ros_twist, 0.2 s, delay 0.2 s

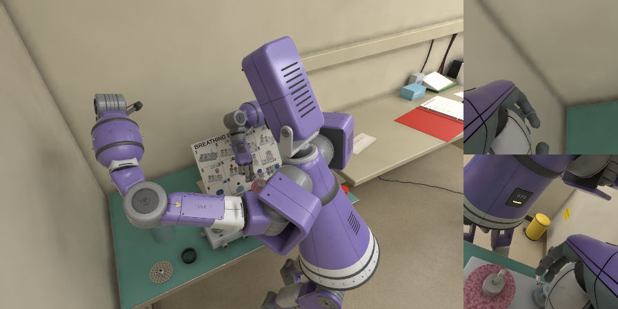R 290 -57 211, -2 0 -100, -71 70 2, 56, tips 15 12 125, 24 82 125, 6 82 125, -10 40 66. L 599 263 423, 0 0 -100, -100 0 0, 12, tips 17 -28 106, 17 -66 108, 6 -43 74, -10 -41 66. Base. Camera -140 592 910, 48 -63 -61, -82 -57 -7

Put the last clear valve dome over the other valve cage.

right_twist: {linear: {x: 0.121, y: 0.079, z: -0.062}, angular: {x: -0.02, y: -0.03, z: -0.70}}
right_gripper: {position: 0.056}
right_thumb: {thumb_x: 0.000, thumb_y: 0.000, thumb_z: 0.000}
right_index: {index_x: 0.000, index_y: 0.000, index_z: 0.000}
right_middle: {middle_x: 0.000, middle_y: 0.000, middle_z: 0.000}
right_ring: {ring_x: 0.000, ring_y: 0.000, ring_z: 0.000}
left_twist: {linear: {x: 0.000, y: 0.000, z: 0.000}, angular: {x: 0.00, y: 0.00, z: 0.00}}
left_gripper: {position: 0.012}
left_thumb: {thumb_x: 0.000, thumb_y: 0.000, thumb_z: 0.000}
left_index: {index_x: 0.000, index_y: 0.000, index_z: 0.000}
left_middle: {middle_x: 0.000, middle_y: 0.000, middle_z: 0.000}
left_ring: {ring_x: 0.000, ring_y: 0.000, ring_z: 0.000}
cmd_vel: {linear: {x: 0.000, y: 0.000}, angular: {z: 0.00}}
